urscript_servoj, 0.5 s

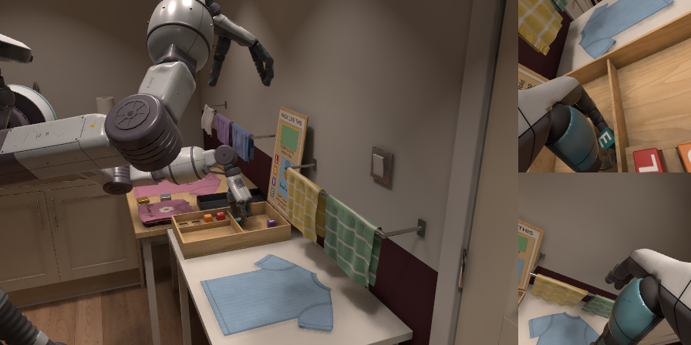R joints 120 20 -53 94 61 -114 58, 726 5 1416, 0 0 -100, 100 0 0, 119, tips 21 -14 152, 30 130 154, 6 130 155. L joints 54 43 -19 85 69 -81 -49, 743 392 838, -2 11 -99, -50 86 11, 16, tips 21 -32 153, 23 -82 155, 9 -54 93. Torso joints 478. Base. Camera 626 -1180 1543, 12 94 -31, 99 -13 -1
servoj([2.0979, 0.3487, -0.9311, 1.6353, 1.0566, -1.9906, 1.0126]) # right
rq_move(0) # right
set_thumb([0.021, -0.014, 0.152]) # right
set_index([0.030, 0.130, 0.154]) # right
set_middle([0.006, 0.130, 0.155]) # right
servoj([0.9413, 0.7450, -0.3258, 1.4781, 1.2080, -1.4221, -0.8599]) # left
rq_move(221) # left
set_thumb([0.021, -0.032, 0.153]) # left
set_index([0.023, -0.082, 0.155]) # left
set_middle([0.009, -0.054, 0.093]) # left
set_torso([0.478])
set_base([0.000, 0.000, 0.0000])

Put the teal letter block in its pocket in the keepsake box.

rq_move(255) # left
set_thumb([0.022, -0.041, 0.151]) # left
set_index([0.024, -0.074, 0.153]) # left
set_middle([0.009, -0.053, 0.089]) # left
set_base([0.000, 0.000, -0.0001])
